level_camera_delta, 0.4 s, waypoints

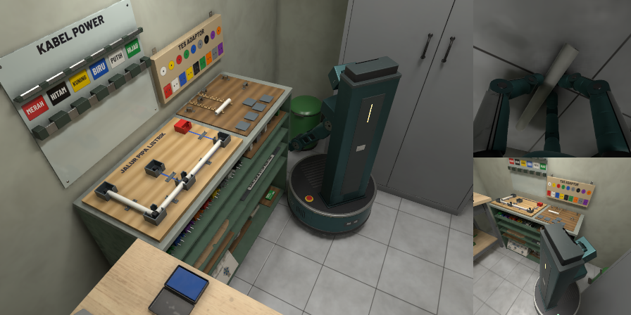R 197 1805 1861, 0 100 0, -53 0 -85, 24, tips 0 -23 152, 16 9 151, -17 10 151. Base. Camera 1823, -4 68 73, 100 6 0

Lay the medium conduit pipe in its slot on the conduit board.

R500497500500500500485t500508497i496496498m503496499 B500500500
